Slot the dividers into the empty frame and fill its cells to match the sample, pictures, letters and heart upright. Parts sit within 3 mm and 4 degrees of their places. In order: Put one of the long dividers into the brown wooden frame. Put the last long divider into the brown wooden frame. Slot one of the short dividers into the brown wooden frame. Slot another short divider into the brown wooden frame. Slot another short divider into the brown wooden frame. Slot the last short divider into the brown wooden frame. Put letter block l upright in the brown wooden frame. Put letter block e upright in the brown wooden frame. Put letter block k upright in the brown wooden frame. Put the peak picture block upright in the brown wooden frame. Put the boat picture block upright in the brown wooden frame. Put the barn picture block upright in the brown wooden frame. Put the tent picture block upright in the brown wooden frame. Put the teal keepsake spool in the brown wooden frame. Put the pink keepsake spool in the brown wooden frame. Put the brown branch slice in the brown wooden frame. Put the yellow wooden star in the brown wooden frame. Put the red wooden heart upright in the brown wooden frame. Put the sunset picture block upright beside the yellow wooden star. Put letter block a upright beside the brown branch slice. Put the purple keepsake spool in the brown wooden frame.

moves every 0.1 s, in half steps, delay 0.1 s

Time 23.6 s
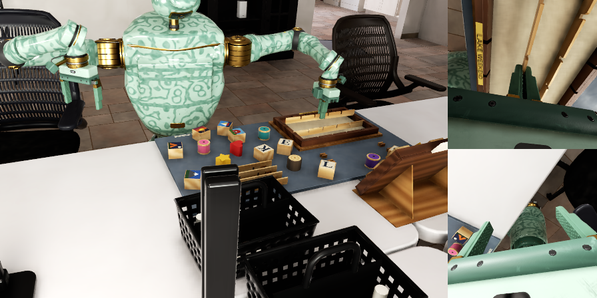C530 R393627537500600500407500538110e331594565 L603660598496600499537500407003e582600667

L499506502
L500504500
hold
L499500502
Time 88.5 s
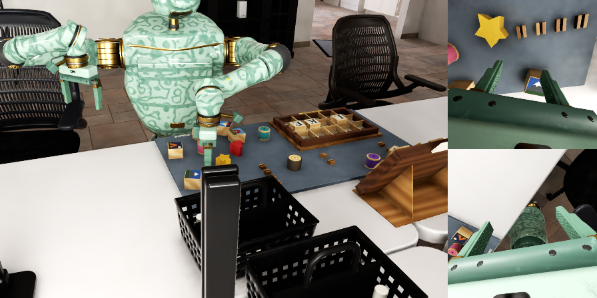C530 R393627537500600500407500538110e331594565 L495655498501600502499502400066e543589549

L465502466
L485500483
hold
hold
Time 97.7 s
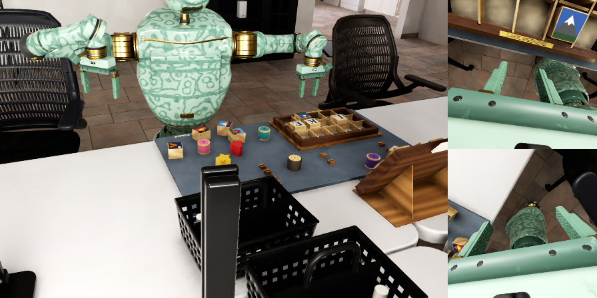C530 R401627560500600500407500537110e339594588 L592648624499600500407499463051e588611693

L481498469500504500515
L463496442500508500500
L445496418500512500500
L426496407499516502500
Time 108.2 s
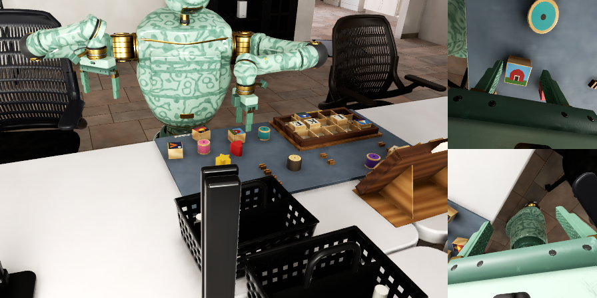C530 R401627560500600500407500537110e339594588 L524655563502600501541500409066e588597598

L477500495
L492500497
hold
hold
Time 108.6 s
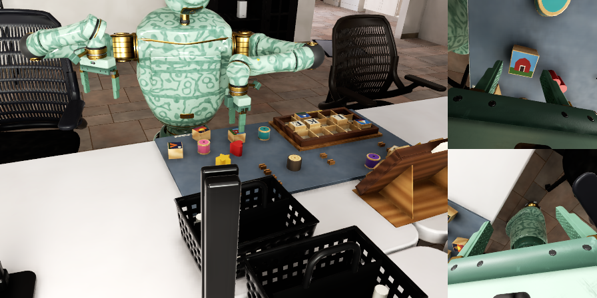C530 R401627560500600500407500537110e339594588 L519656562501600501541500409066e584597593

L502510501
L503520502
L503526502
L502526501
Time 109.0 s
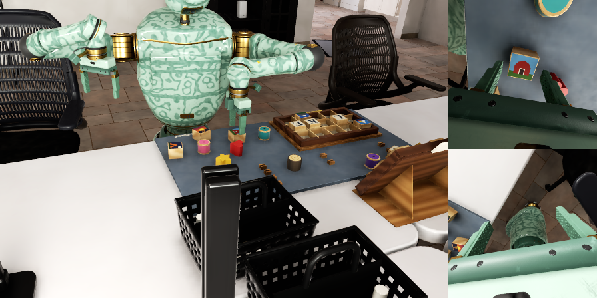C530 R401627560500600500407500537110e339594588 L520659562501600501541500409066e584599593

L502520501
L501510503500500500460
L499502502500500500460
L499500502500500500460
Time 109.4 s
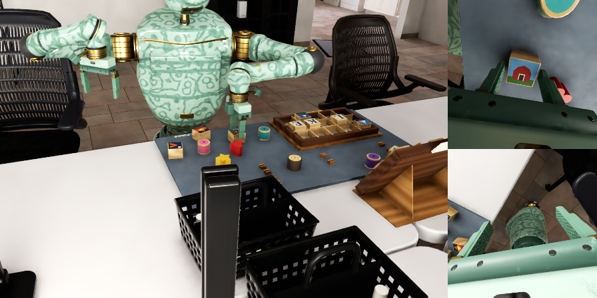C530 R401627560500600500407500537110e339594588 L520662562501600501541500409047e584602593

L500500500500500500490
L502496501500500500490
L504478500500502500490
L512456500498508499500
L534436502498526499500
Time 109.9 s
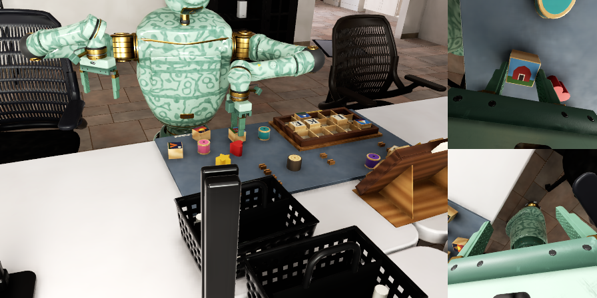C530 R401627560500600500407500537110e339594588 L521659562501600501540500408047e584601594

L562428503500548500500
L594446505500570500500
L617472505500588500500
L631490506501596498500
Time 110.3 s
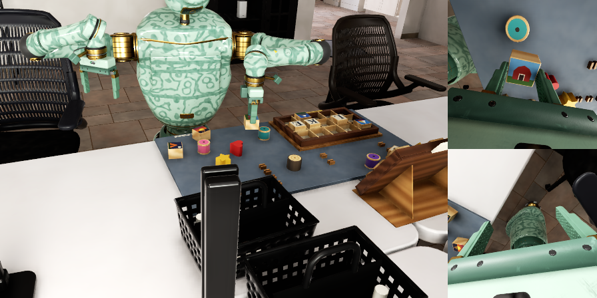C530 R401627560500600500407500537110e339594588 L536647563500600500501500400047e592596604

L633496506499598497500
L634502504498600499500
L633508506498598499500
L619512506499586497500
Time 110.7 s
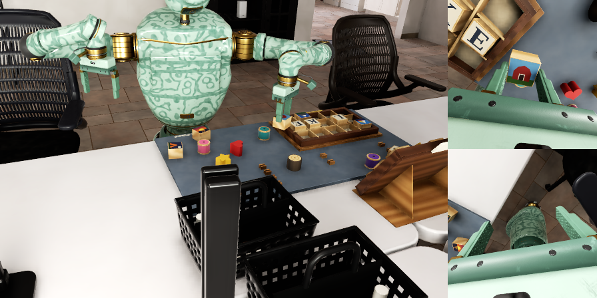C530 R401627560500600500407500537110e339594588 L563647564498600500434499425047e601602622

L596510506499572497500
L563508504499548497500
L536506503498526499500
L515502502498512499500
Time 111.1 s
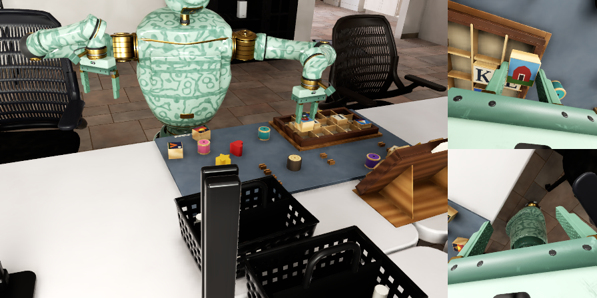C530 R401627560500600500407500537110e339594588 L581649565499600500407499462047e603605633

L504500500
hold
hold
L503510499
L504524498501498498500
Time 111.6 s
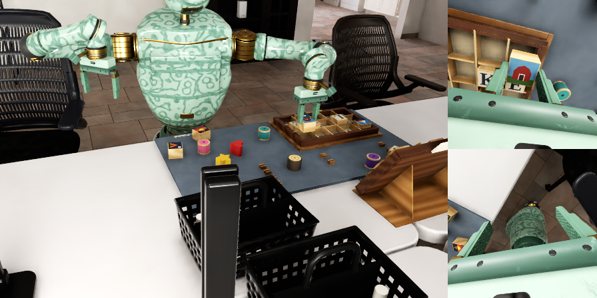C530 R401627560500600500407500537110e339594588 L582649565499600500407499464047e603605633

L503536499
L502542501
L500536500
L500524500
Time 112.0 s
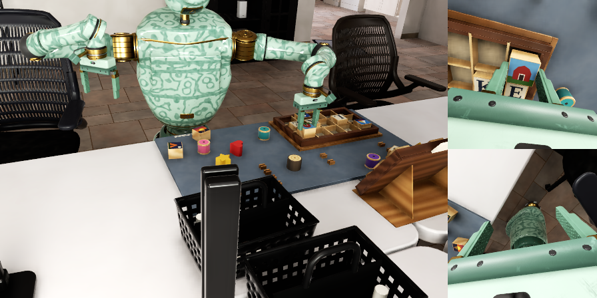C530 R401627560500600500407500537110e339594588 L583656564500600501407500463047e603607633

L500514500
L499506502500500500510
L499502502500500500504
hold
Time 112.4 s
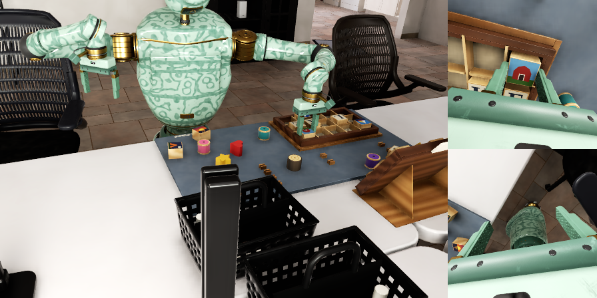C530 R401627560500600500407500537110e339594588 L583660564500600501407501463057e603608633

hold
hold
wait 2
L500482500
L499470502
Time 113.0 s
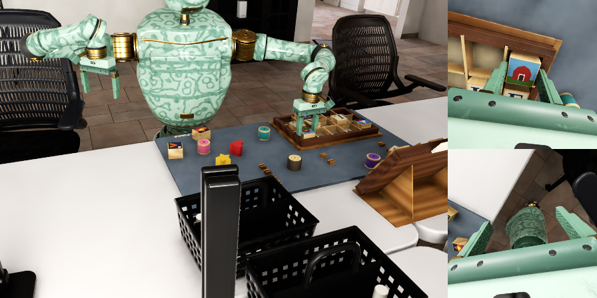C530 R401627560500600500407500537110e339594588 L583659564500600501407500463051e603608633

L489472498500498500500
L474482493500494500515
L447490486500488500500e494494468
L423490480500482500500
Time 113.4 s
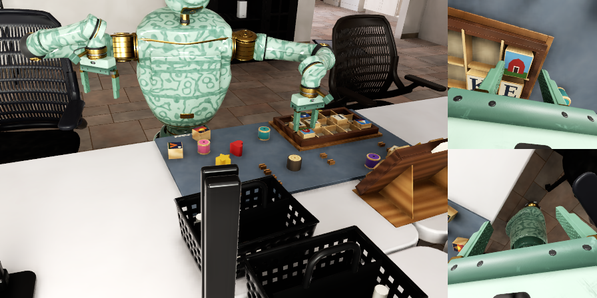C530 R401627560500600500407500537110e339594588 L579655563500600501408500460066e603607631

L400490475500476500500
L384490470501468503500
L380490469501462503500
L380490469500456500500
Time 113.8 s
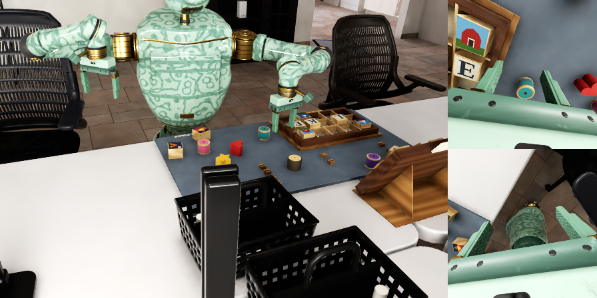C530 R401627560500600500407500537110e339594588 L557653557500600501418501443066e599606618

L380492469500452500500
L378494468499450502500
L379496467499450502500
L381498468499450502500
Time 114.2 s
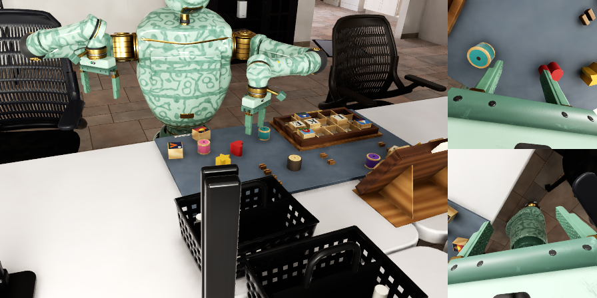C530 R401627560500600500407500537110e339594588 L531652550501600501443501418066e588603598

L380500469499450502500
L380502469499450502500
L379504467499452502500
L379506467501452503500
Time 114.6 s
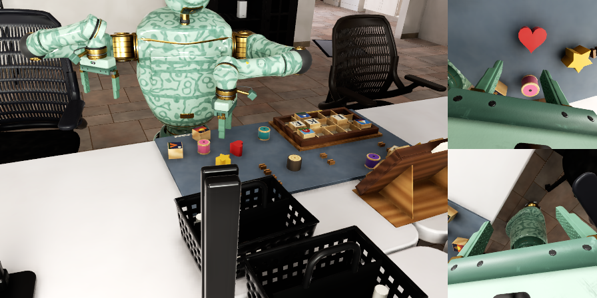C530 R401627560500600500407500537110e339594588 L506653544502600501476501403066e570599581

L379508467499458502500
L383508469499464502500
L390508471499470502500
L407508475499476502500
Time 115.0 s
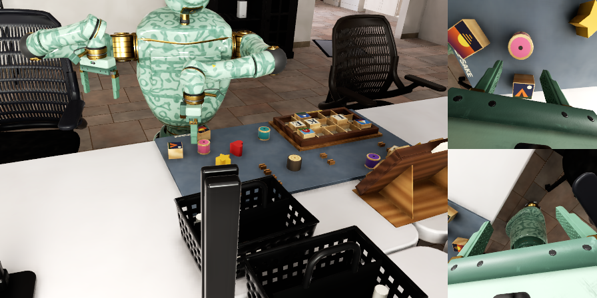C530 R401627560500600500407500537110e339594588 L481654537502600501505501400066e547596571

L433506482499484502500
L458502488499490502500
L481500493
hold
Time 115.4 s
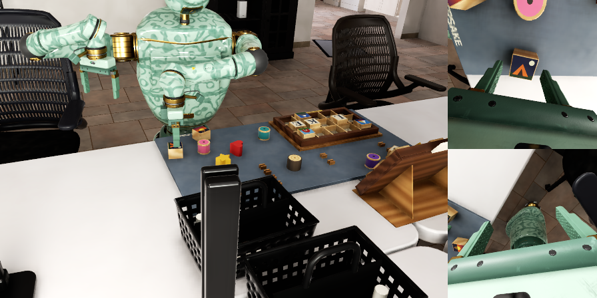C530 R401627560500600500407500537110e339594588 L468656534502600501516501401066e531596568

hold
hold
L502510501
L501520498
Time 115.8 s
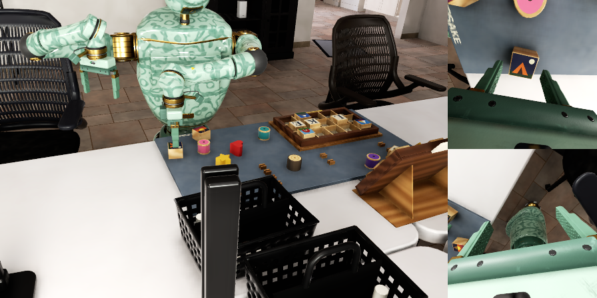C530 R401627560500600500407500537110e339594588 L468656533501600501516501401066e530596568

L501526498
L500526500
L499518502
L499510502499500502460
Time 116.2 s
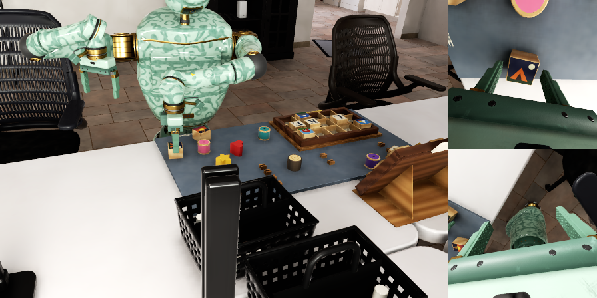C530 R401627560500600500407500537110e339594588 L468661533501600501516501401066e530600568

L500502500499500502460
L502500501500500500460
L500498500498500499490
L502494501498500499490
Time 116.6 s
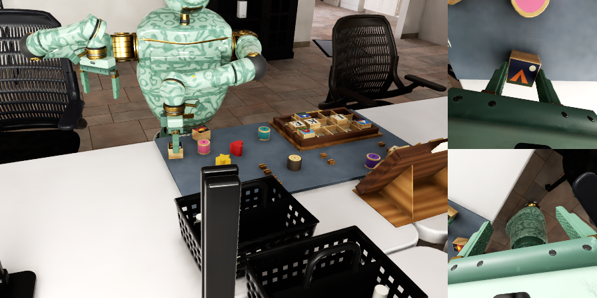C530 R401627560500600500407500537110e339594588 L468662533501600500516500401047e530601568

L503476502500500500490
L510454506
L532438517500504500500
L557432533500508500500
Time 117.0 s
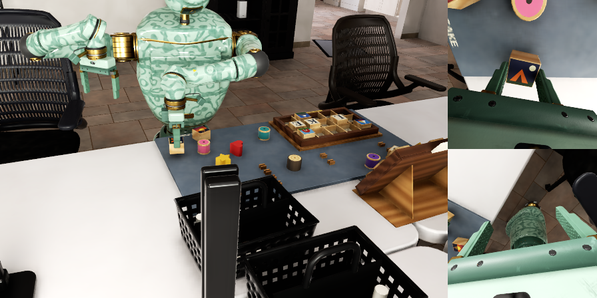C530 R401627560500600500407500537110e339594588 L471654534501600500515500401047e534595568

L586450547500514500500
L606474557501518498500
L616490563503522499500
L618492564503526499500
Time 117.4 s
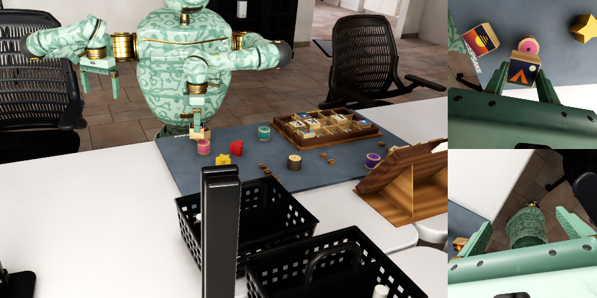C530 R401627560500600500407500537110e339594588 L488647544500600499505499400047e551591573

L618492567501532498500
L618492567501536498500
L619494565501538498500
L619496565501540498500
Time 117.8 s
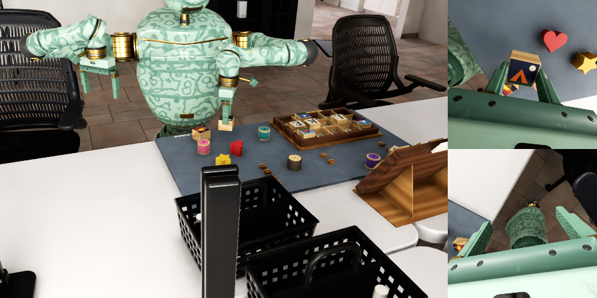C530 R401627560500600500407500537110e339594588 L513646557499600499481499402047e576592586

L619498565502540497500
L619498565502540497500
L619498565501540498500
L619500565501542498500
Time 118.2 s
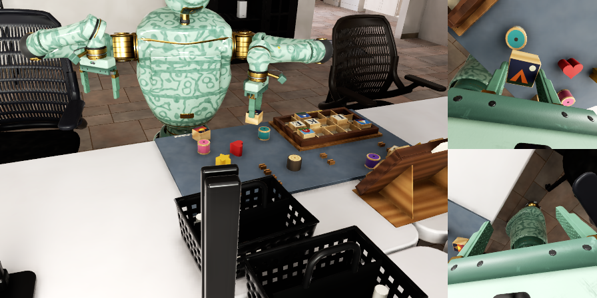C530 R401627560500600500407500537110e339594588 L541645572499600499450499413047e598598617

L619502565501542498500
L619502565501540498500
L619504565501540498500
L619504565499540497500
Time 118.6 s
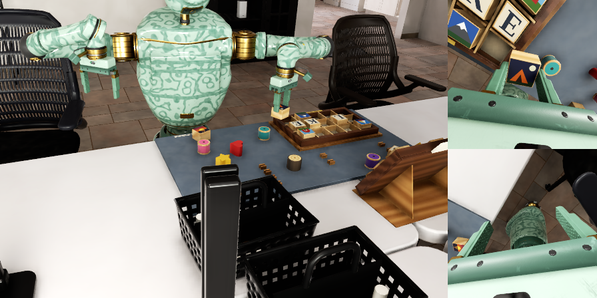C530 R401627560500600500407500537110e339594588 L563646584498600500429499429047e604601639

L621504564500538496500
L621504564502534497500e481508606
L619506565501528498500e475514593
L619508565501524498500e474512576
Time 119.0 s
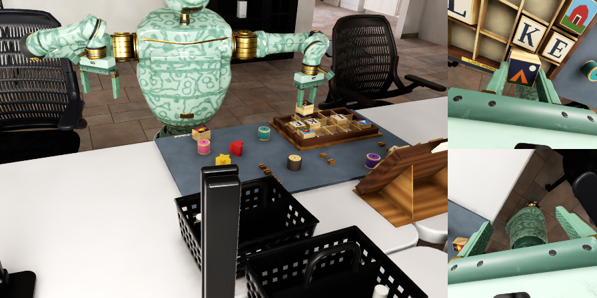C530 R401627560500600500407500537110e339594588 L588647597499600500413499450047e602602665

L613508561501520498500e477516559
L599506553501516498500
L573504538501510498500
L545506526501506498500
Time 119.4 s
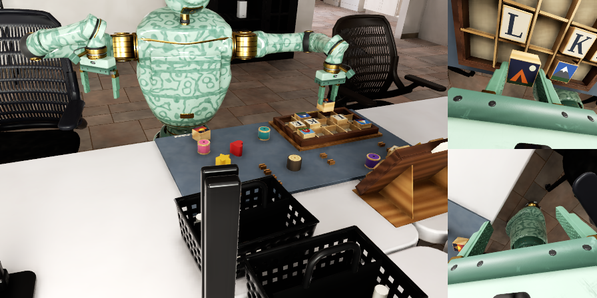C530 R401626560500600500407500537110e339594588 L611649609498600500407498462047e597605679

L522504514
hold
hold
hold
L500512500
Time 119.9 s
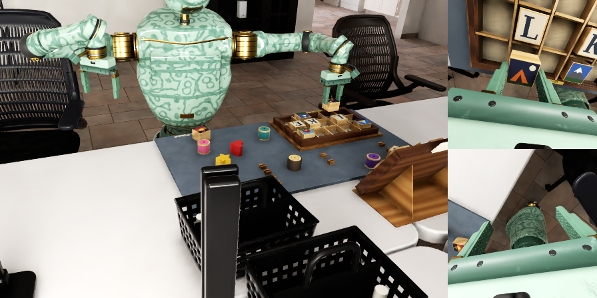C530 R401627560500600500407500537110e339594588 L614649611499600500407499464047e596606680

L500526500
L502538501
L500542500
L499536502e497516505
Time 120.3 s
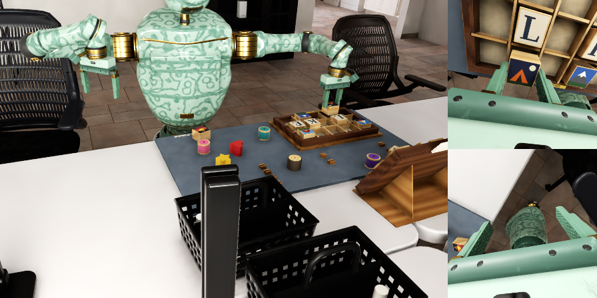C530 R401627560500600500407500537110e339594588 L614656611499600501407499463047e596607680

L499526502
L500516500
L502508501500500500510
L499502502500500500504
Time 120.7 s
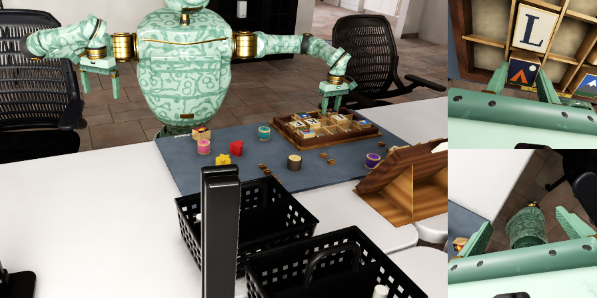C530 R401627560500600500407500537110e339594588 L614661611499600500407499464047e596608680

hold
L500498500
hold
hold
hold
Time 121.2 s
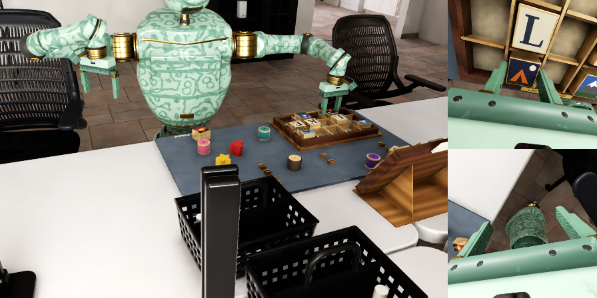C530 R401627560500600500407500537110e339594588 L614661611499600501407499464051e596608680

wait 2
L499482502
L497468501
L489470495500494500500
L476480485500486500500
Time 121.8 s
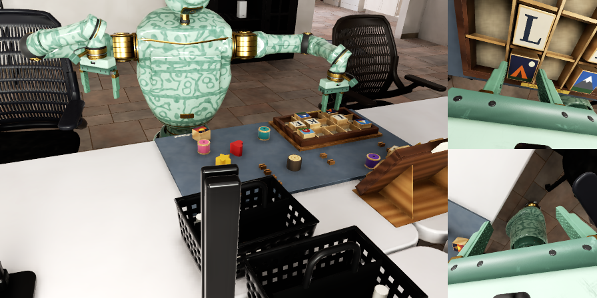C530 R401627560500600500407500537110e339594588 L614657611499600500407499463051e596608680

L454486471500474500500
L429488458500460500511
L409488445500444500500
L397488438499432502500e524488435
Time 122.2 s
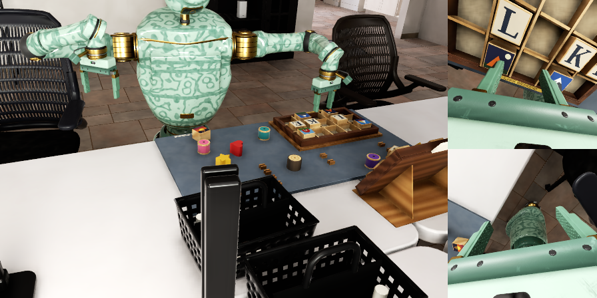C530 R401627560500600500407500537110e339594588 L602654604500600500418500442062e598604677

L392492435499426502500e526496422
L392494435499424502500
L391500436499424502500
L392502435499424502500
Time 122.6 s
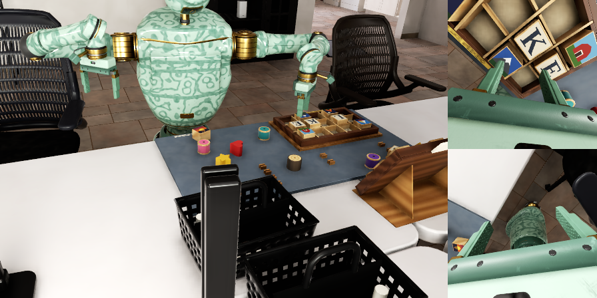C530 R401627560500600500407500537110e339594588 L580652590500600500460500408062e603602661

L392506435499424502500
L394510436499426502500
L402512441499436502500
L414510449499448502500
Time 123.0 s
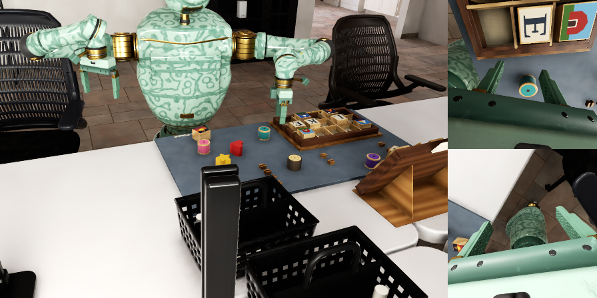C530 R401627560500600500407500537110e339594588 L557654576501600500512500401062e603603635

L438506463499462502500
L463504477499476502500
L484502488
L495500497
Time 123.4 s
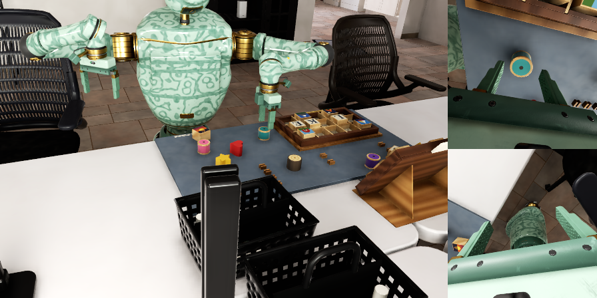C530 R401627560500600500407500537110e339594588 L546656569501600500536500407062e599603618

L499498502500500500500
hold
hold
L500510500
L499522502
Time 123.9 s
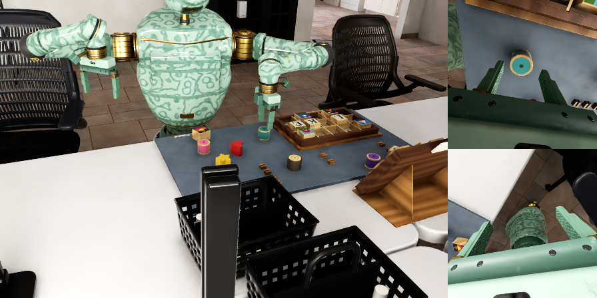C530 R401627560500600500407500537110e339594588 L546656569501600500536500407062e599602617

L500528504e502506504
L500526504
L499518502
L500510500500500500460
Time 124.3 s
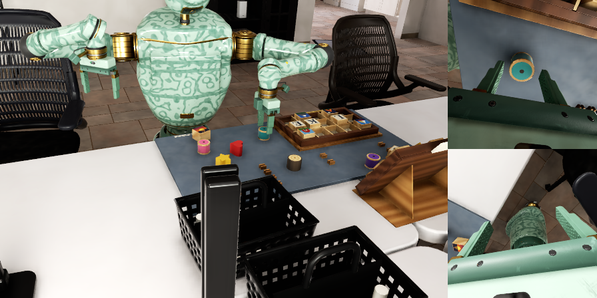C530 R401627560500600500407500537110e339594588 L546661570501600501536500407062e599604617

L500504500500500500460
L499500502500500500460
L499500502500500500490
L501496503500500500490
L503476502500500500490
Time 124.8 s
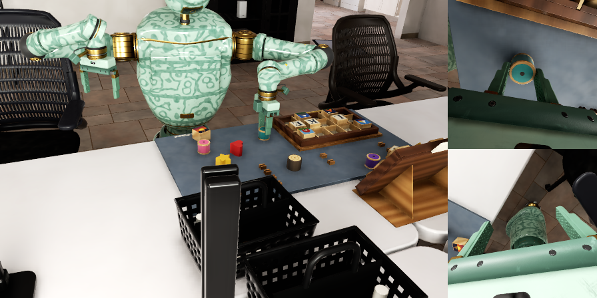C530 R401627560500600500407500537110e339594588 L546662569501600501536500407042e599605617

L510454506
L532436517
L557430533
L585448549
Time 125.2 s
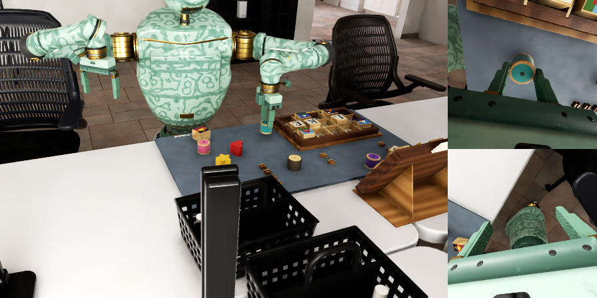C530 R401627560500600500407500537110e339594588 L550652572501600500536500407042e601600625

L604472560
L614486567
L617490569
L620494568
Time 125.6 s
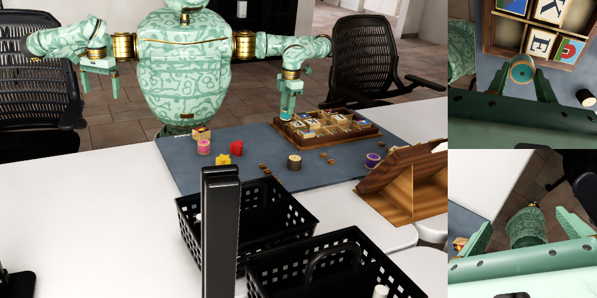C530 R401627560500600500407500537110e339594588 L569646583500600500536500407042e604601645

L620496568
L620500568e480518589
L620502568
L620506568
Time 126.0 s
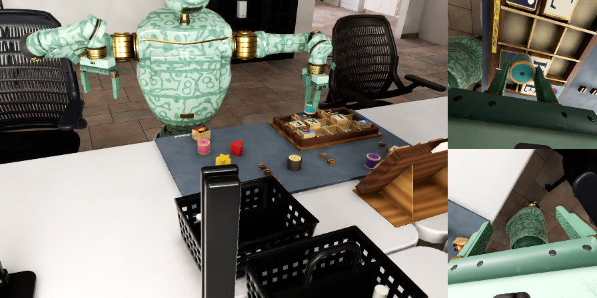C530 R401627560500600500407500537110e339594588 L594646597499600500536500407042e601603667

L619510570e480516547
L611510565e485518531
L599510557e490516520
L572508543e495512508
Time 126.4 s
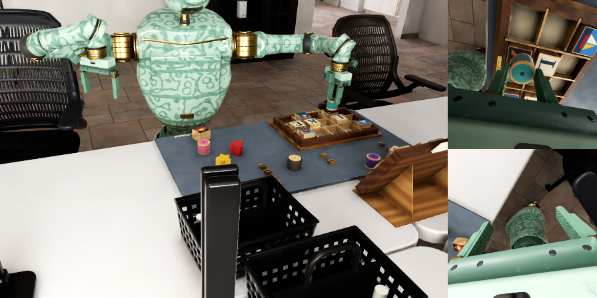C530 R401627560500600500407500537110e339594588 L618648610498600500536500407042e597607678

L546506529
L522504514
hold
hold
